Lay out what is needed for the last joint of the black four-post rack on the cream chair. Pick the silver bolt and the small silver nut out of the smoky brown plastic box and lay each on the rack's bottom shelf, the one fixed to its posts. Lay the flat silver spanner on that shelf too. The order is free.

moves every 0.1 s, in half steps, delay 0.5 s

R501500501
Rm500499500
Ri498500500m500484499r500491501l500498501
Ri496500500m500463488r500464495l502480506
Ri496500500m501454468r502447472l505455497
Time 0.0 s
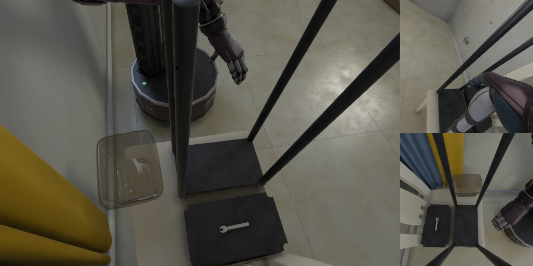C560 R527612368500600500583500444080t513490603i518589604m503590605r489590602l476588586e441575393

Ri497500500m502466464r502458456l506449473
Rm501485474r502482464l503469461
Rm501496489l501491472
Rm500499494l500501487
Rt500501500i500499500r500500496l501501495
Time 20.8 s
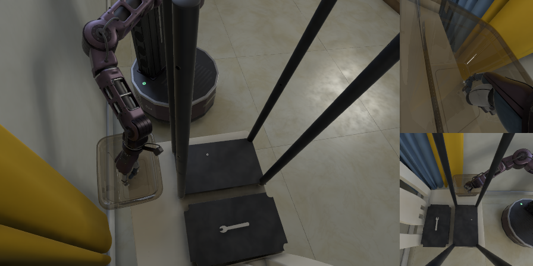C560 R458690322511598513435518426000t527565579i524592602m505534554r492532550l482531546e439611387

R487448491490508496500
R479438487481512494500
R475438483477516493500
R475444480475518491500
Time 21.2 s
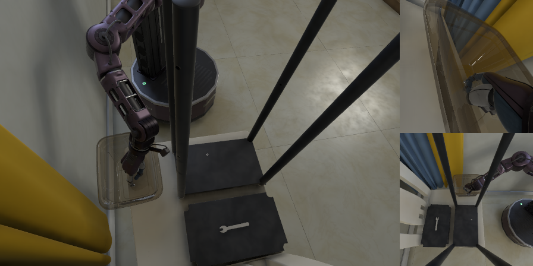C560 R463690321512598513435518426000t527565579i524592602m505534554r492532550l482531546e441613386

R475452477475518491500
R476462482477516493500
R487478488486510495500
R496490496
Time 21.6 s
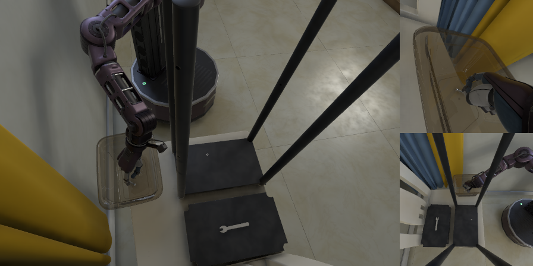C560 R461679318515599503431513429000t527565579i524592602m505534554r492532550l482531546e436606388

hold
hold
hold
hold
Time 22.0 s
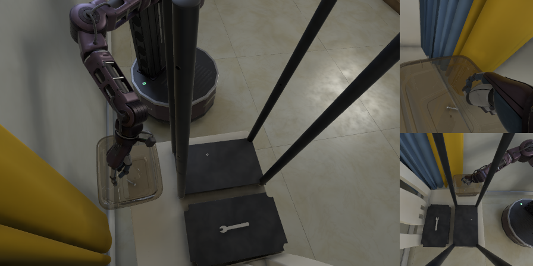C560 R456671314520597486424506436000t527565579i524592602m505534554r492532550l482531546e433601390

R501500501
hold
R501500501
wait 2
Rt500499502i499500500
Rt499488513i496499501m500500501
Rt495465525i492498502m500501504r500500501l500500501
Rt490439523i492497502m501500505r500501503
Rt488439511i493497501m501502506r500502505l500501503
Rt490457500m500502505r500502505l501501503
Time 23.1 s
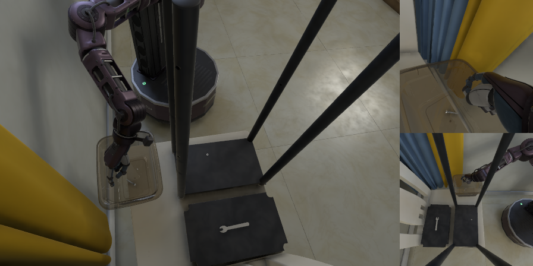C560 R456670313520597484423506437000t527565579i524593602m505534554r492532550l482531546e433601391

hold
hold
Rt499497499
hold
